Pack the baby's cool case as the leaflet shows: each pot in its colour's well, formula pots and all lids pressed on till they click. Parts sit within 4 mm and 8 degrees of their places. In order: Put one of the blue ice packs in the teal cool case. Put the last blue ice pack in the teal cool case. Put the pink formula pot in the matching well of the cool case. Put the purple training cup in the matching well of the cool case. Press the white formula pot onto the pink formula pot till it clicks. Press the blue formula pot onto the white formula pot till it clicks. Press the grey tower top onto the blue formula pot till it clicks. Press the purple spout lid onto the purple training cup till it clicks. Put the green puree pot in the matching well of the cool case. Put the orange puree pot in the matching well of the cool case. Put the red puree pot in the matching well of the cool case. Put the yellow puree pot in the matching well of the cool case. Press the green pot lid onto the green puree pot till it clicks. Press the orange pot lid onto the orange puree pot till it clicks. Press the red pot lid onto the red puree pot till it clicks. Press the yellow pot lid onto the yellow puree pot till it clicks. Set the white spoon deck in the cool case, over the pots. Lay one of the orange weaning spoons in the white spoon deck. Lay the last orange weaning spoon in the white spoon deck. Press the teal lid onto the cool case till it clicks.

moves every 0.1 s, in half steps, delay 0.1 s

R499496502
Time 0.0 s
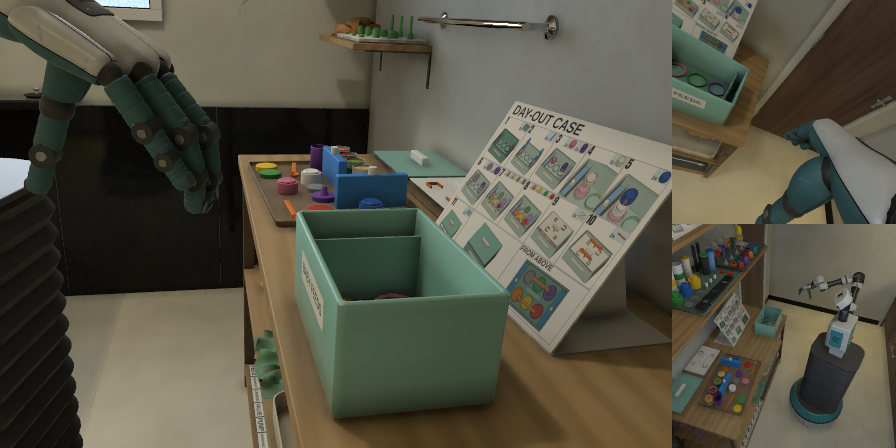C520 R468528346500600500600500494096t515488623i521606624m504606625r487607622l472604602e367461323

Rm500498500
Ri498500500m500481499r500489501l500498501
Ri496500500m500456485r500458494l502476507
Ri495500500m502446462r502437467l506446496
Rm502461457r503451448l507440468
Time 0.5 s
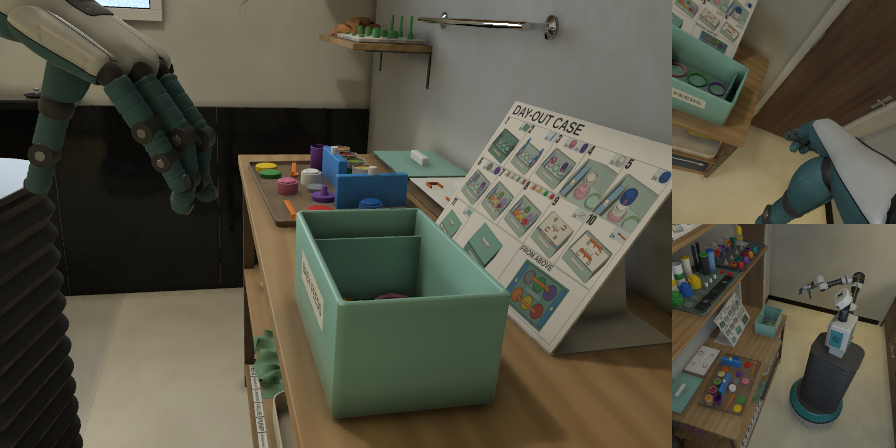C520 R468528346500600500600500494091t515488623i519605624m504582622r487588622l472597606e367461323

Ri498500500m502484470r502479458l505463455
Rl501490466
Rm500499494
Rm500500496r500500498l500502495
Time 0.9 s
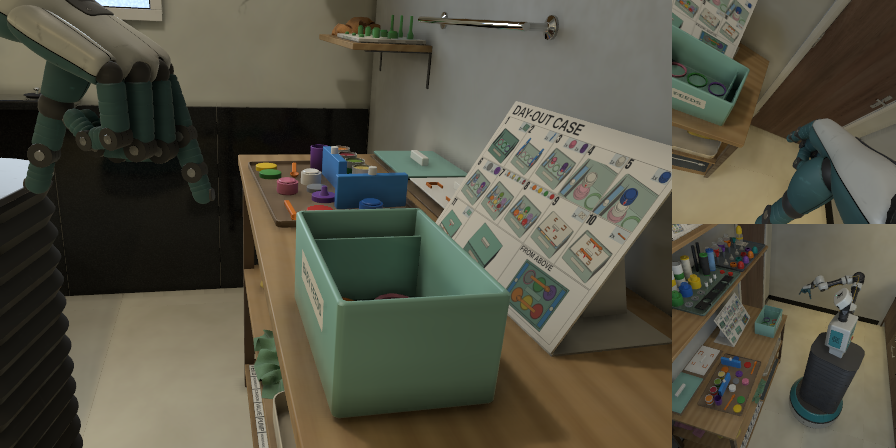C520 R468528346500600500600500493071t515488623i515605624m506544578r490539571l479538566e367461323

Rr500500498l500501497
R500496500499500498500r500500498l501500498
R503492497r500500498
R504488493499500496500
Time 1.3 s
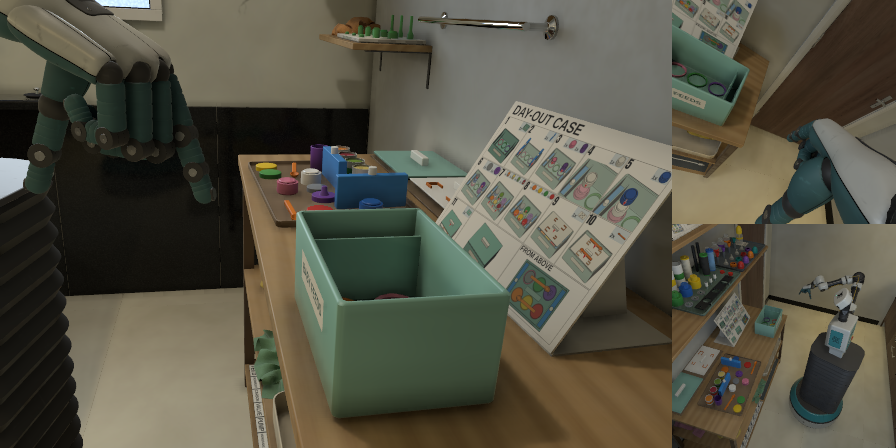C520 R468528346500600500600500494072t515488623i515606624m506544575r490539568l478539560e367461323

R507486488498500492500
R508484483497502490500r500501499
R510482476499502490500
R511480474499502490500
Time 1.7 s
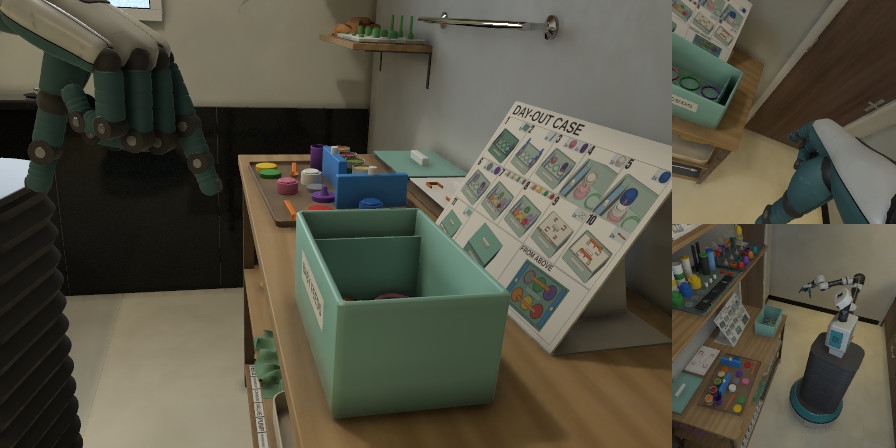C520 R469526343505600499600495493072t515488623i515606624m506544575r490539567l479539560e365465321

R512478470499502488500
R513478465496504487500
R514478461496504485500
R515478458498506484500
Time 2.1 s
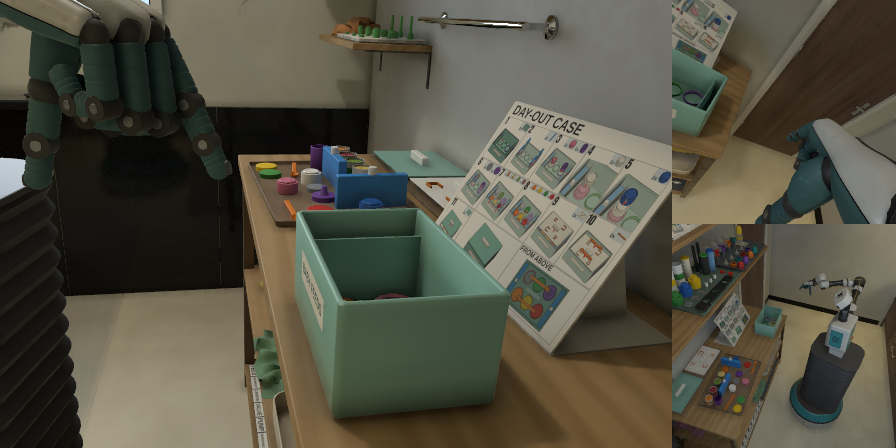C520 R472522336513599498599487491072t515488623i515606624m506544575r490540567l479539560e363475316

R515480456498506484500
R514482455498508484500
R516486452498510486500
R515490450498510486500
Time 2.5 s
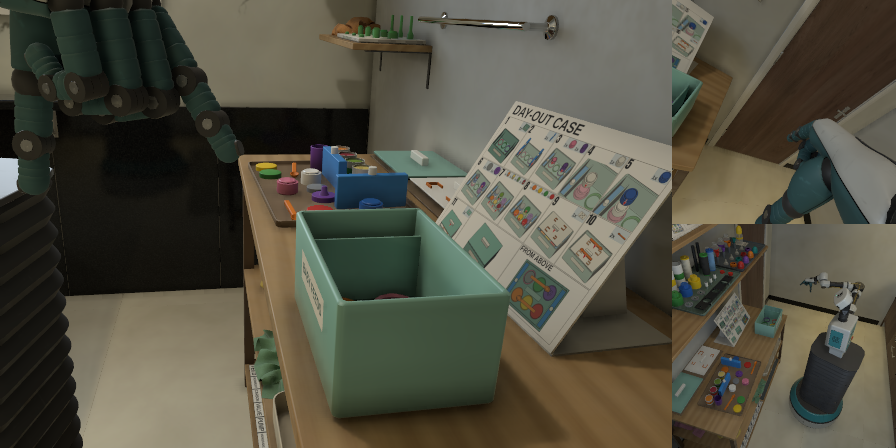C520 R476518326524597496596476487072t515488623i515606624m506544575r490540567l479539560e362490312

R516494452498510486500
R516500454500512485500e525600501
R517504456499514490500e529592507
R518512462501512489500e537592515
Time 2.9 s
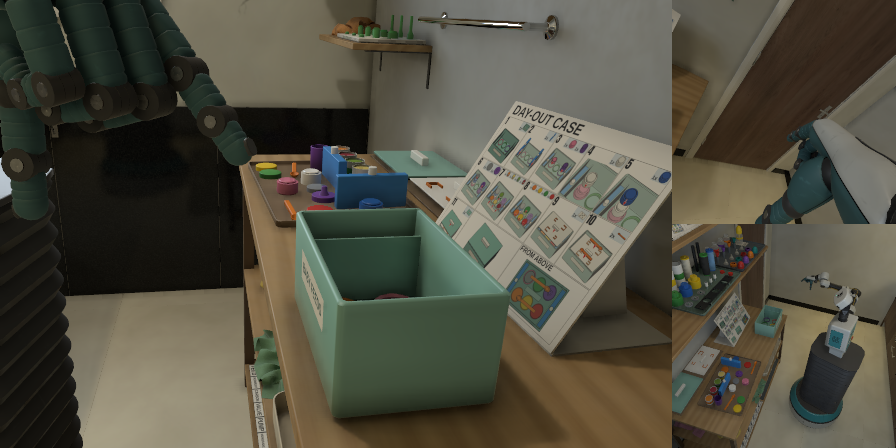C520 R479518315533594493592466480072t515488623i515606624m506544575r490540567l479539560e365508311

R522516467502512491500
R524522473502512493500
R524526481503512497500
R526530491506512498500
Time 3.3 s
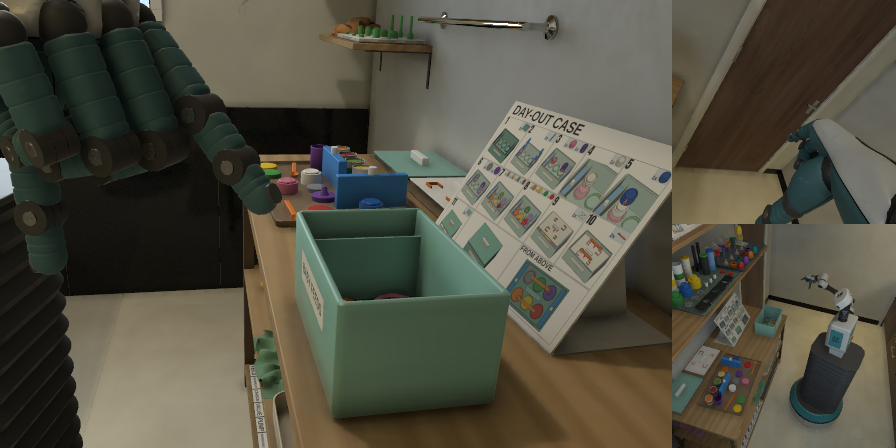C520 R484522307538592492588461471072t515488623i515606624m506544575r490540567l479539560e374527315

R529534500506512500500
R531538508507510504500
R534538518508510506500
R535536528508508508500
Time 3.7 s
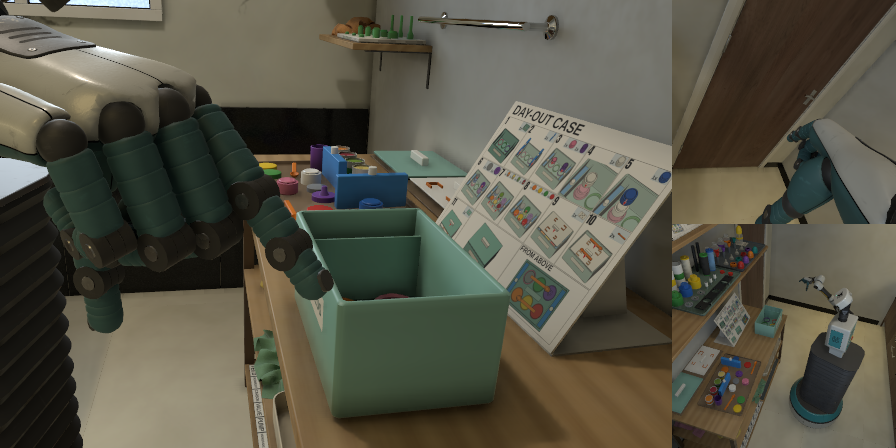C520 R490530306537593494585464463072t515488623i515606624m506544575r490540567l479539560e387542324

R535536538509506510500
R534534547509504510500
R534530555508502512500
R533524559508500512500
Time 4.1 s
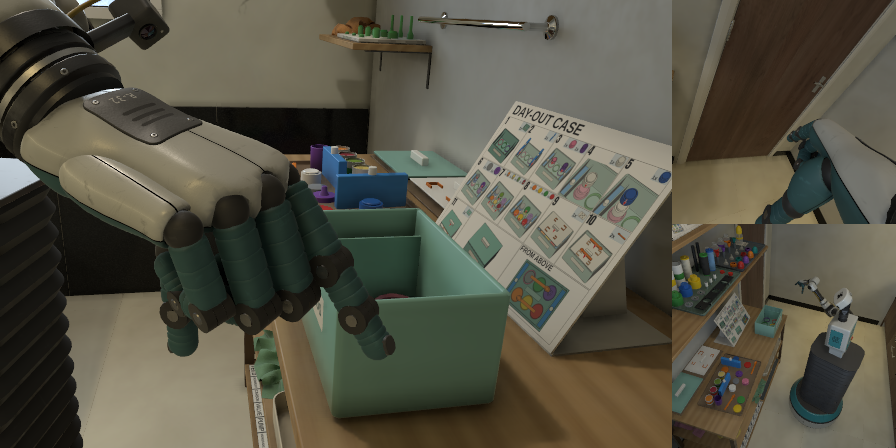C520 R497537312531595498586471457072t515488623i515606624m506544575r490540567l479539560e402551338

R533520568508498512500
R530516571508496512500
R527510574506496513500
R522504573503494512500
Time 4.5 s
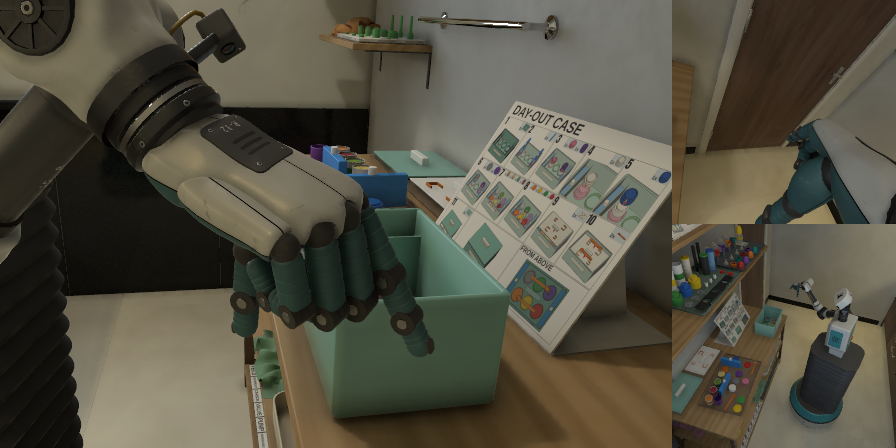C520 R505543326521598505588483456072t515488623i515606624m506544575r490540567l479539560e415553352

R520502573503494512500
R517498568505494511500
R516496564505494509500
R512494559502494508500
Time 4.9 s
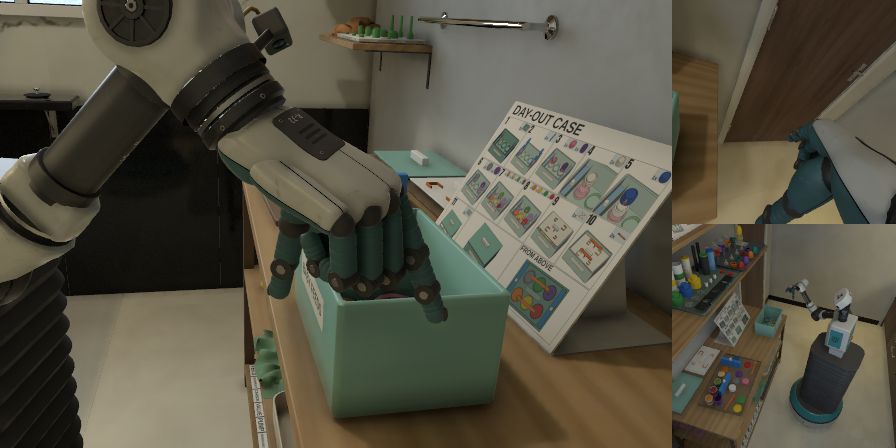C520 R509545341513599509591492460072t515488623i515606624m506544575r490540567l479539560e424552365

R509492554500494508500
R505490546502494508500
R504492538502494506500
R502494531
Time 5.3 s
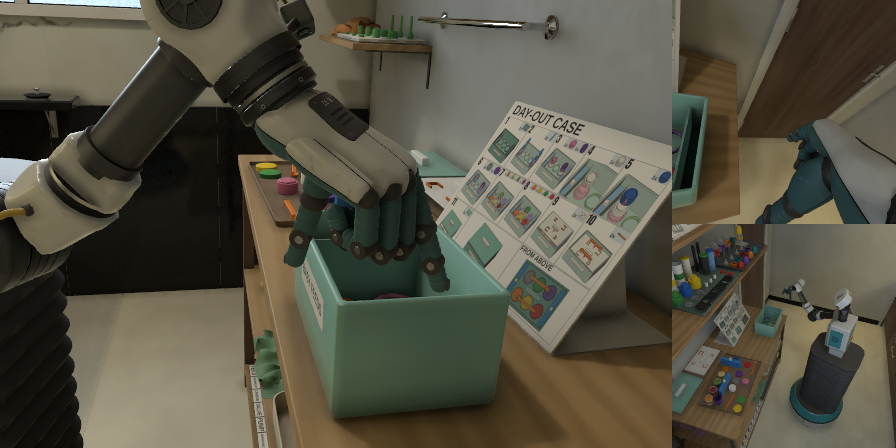C520 R511544352507599511593498463072t515488623i515606624m506544575r490540567l479539560e429549374

R501494520501498502500
R499494513
hold
hold
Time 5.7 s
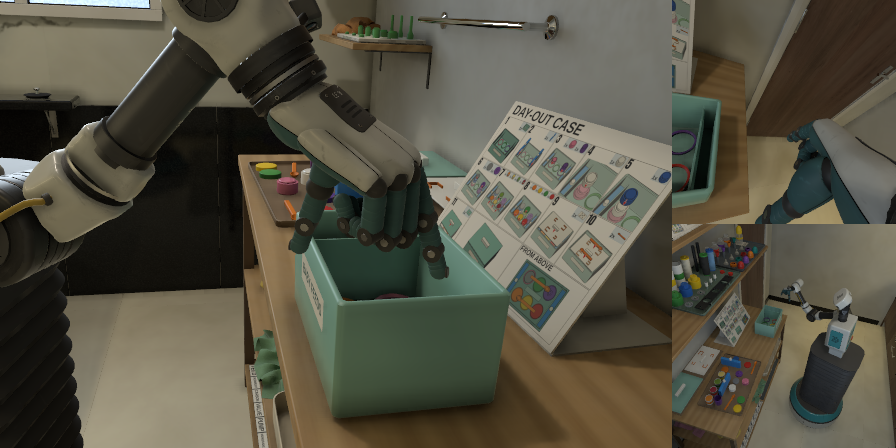C520 R512544356504599512594500465072t515488623i515606624m506544575r490540567l479539560e431548378

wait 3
R495494504
hold
R497494503
hold
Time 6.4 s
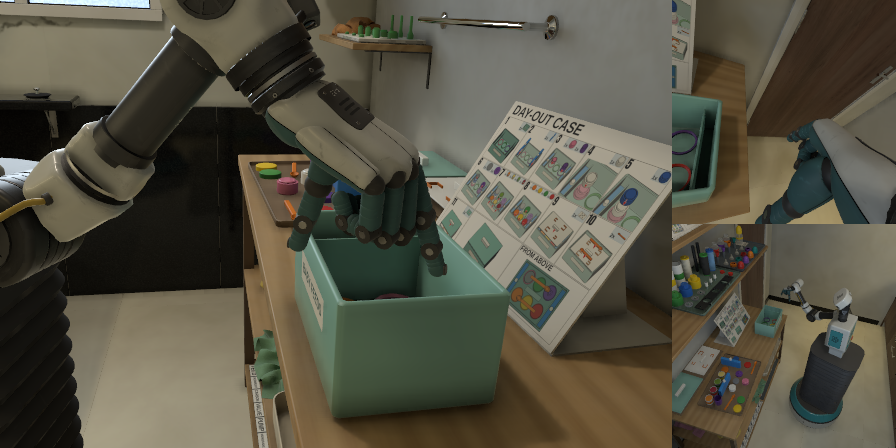C520 R512543357505599512594500465072t515488623i515606624m506544575r490540567l479539560e431548378

hold
R499528502498500501500t500511502i500489502
R499558502
R497568503t500513501i500486501
R499554502t500510500i500489500
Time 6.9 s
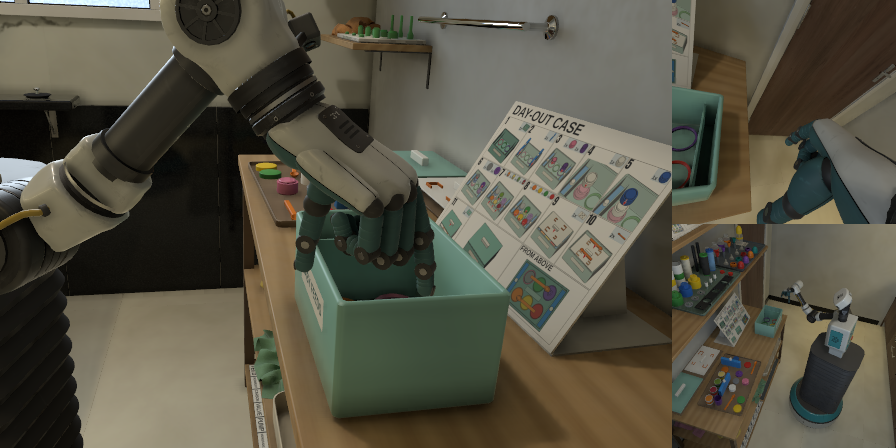C520 R512550357504599511594500465058t515496625i515596626m506544575r490540567l479539560e428552378

R499530502t500509499i500490499
R497510503t500509499i500490499
Rt500510500i500488500
Rt500511500i500489500
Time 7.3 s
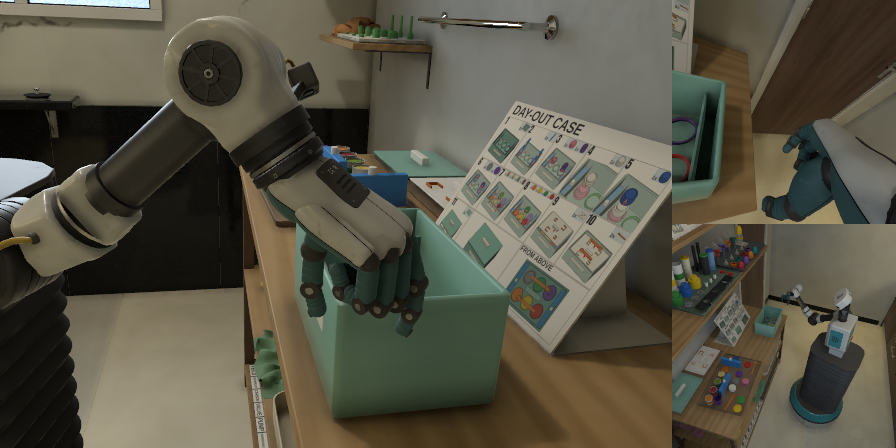C520 R512557357504599511594500465039t515509624i515582625m506544575r490540567l479539560e425556378

Rt500510500i500495500
Rt500498500
Rt500510498i501486497m500500498r500500498l500501499 B500502501
Rt500502500i500498500m500500499r500500499 B502508506
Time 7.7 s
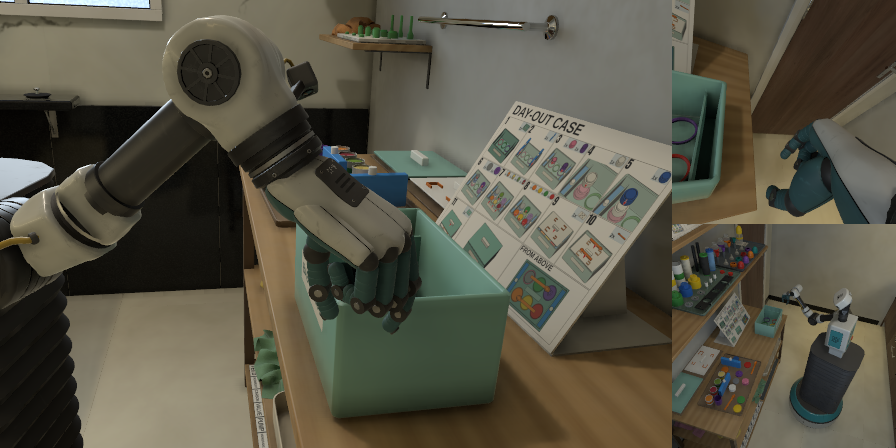C520 R512557357504599511594500465024t515519624i515573625m506544574r490540567l479539560e425556378

R499496502t501519496i501485496m500500498r500500498l500500498 B503517514
Rt500499501i499506502m500500501r500500501l500500501 B505527522
Rr500500501 B507537529
Ri499509502 B508545536
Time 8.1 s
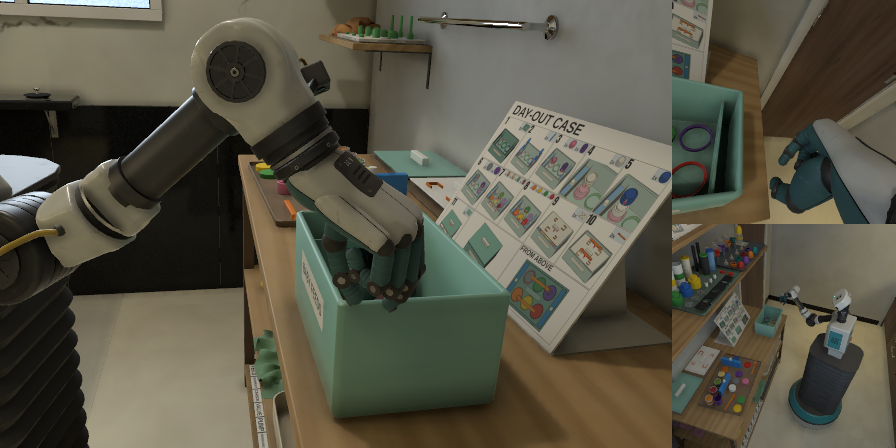C520 R516558368504599512595500469008t516530623i516562623m506544573r490540565l479539558e429556388

B508552542
B509559548
B510564551
B511567554
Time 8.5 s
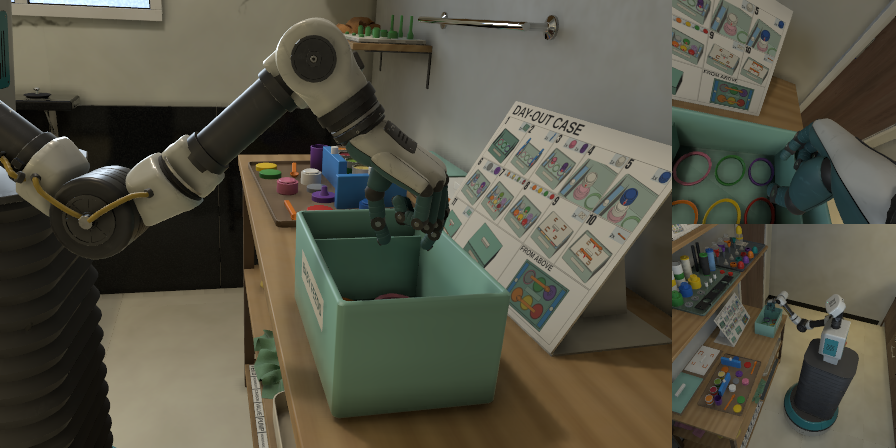C520 R528557409502599512598500480020t515522625i515571626m506544574r490540566l479539560e439556418

B511570556
B511571557
R496496501 B510570556
B510568555
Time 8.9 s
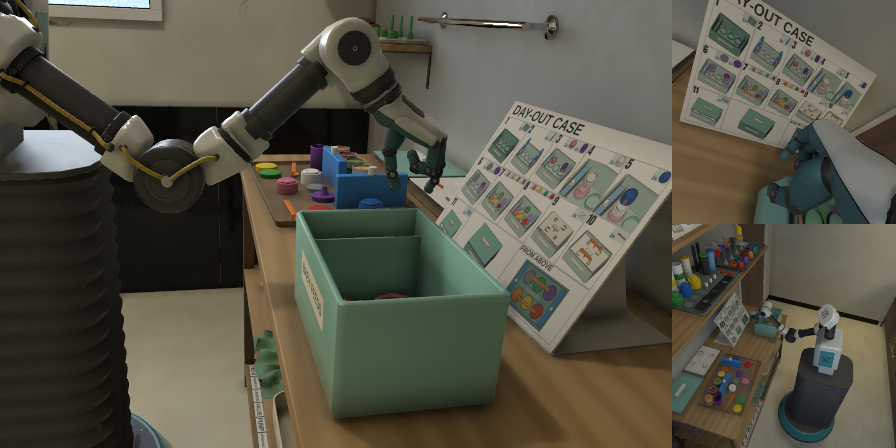C520 R536558466500599512600500496020t515522625i515571626m506544574r490540566l479539560e447556460

B510564551
B510559547
B509553543
B507544536
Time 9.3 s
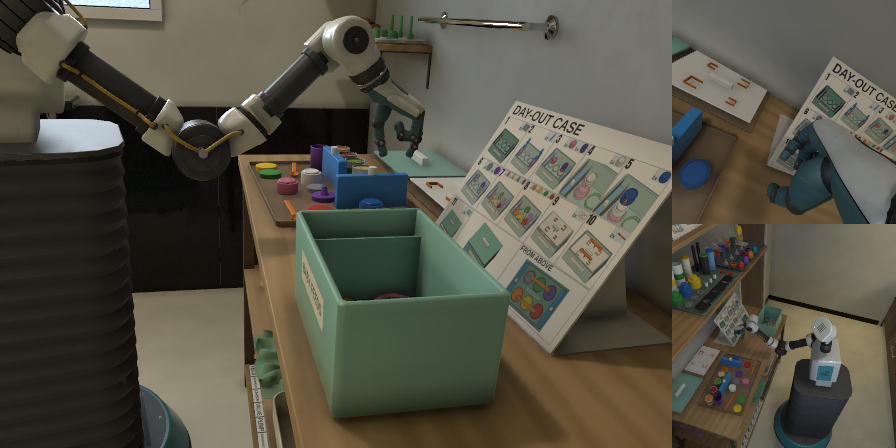C520 R535557520499599512599500511020t515522625i515571626m506544574r490540566l479539560e448556500

B506537530
B505527522
B503518515
B501508506
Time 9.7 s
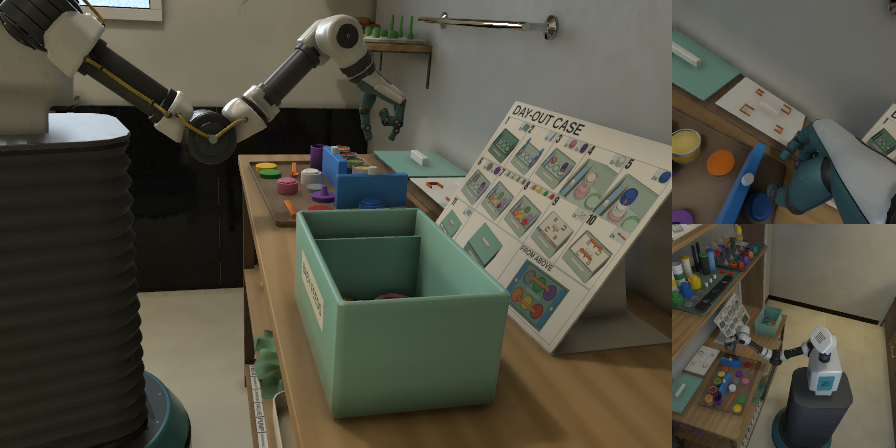C520 R530557552498599511598500520020t515522625i515571626m506544574r490540566l479539560e446556524

hold
hold
hold
hold
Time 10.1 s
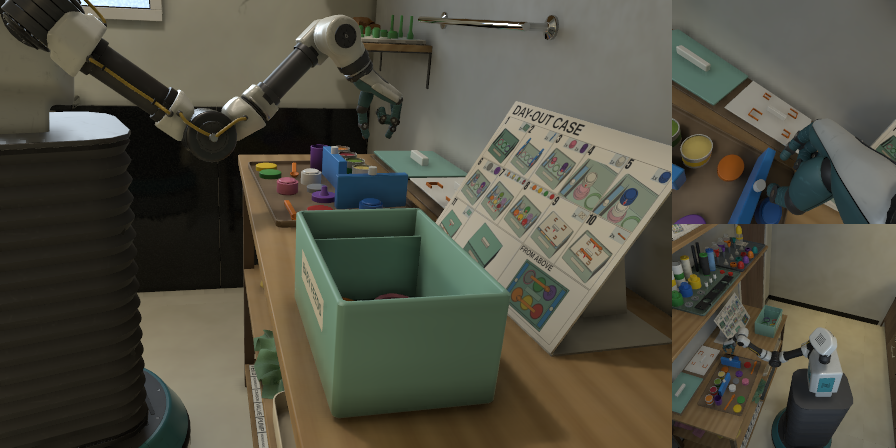C520 R530558555497599512598500521020t515522625i515571626m506544574r490540566l479539560e445556527

hold
hold
hold
hold
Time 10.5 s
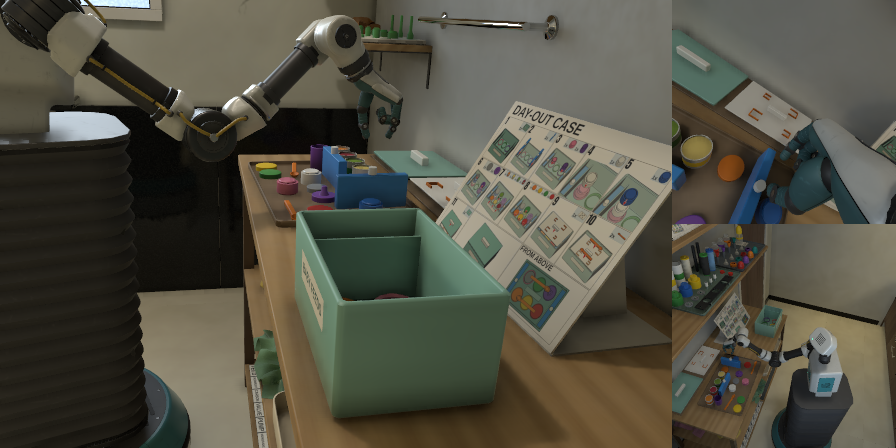C520 R530558556497599512598500521020t515522625i515571626m506544574r490540566l479539560e445556527

R493526498
R489556497
R491574496
R496566499
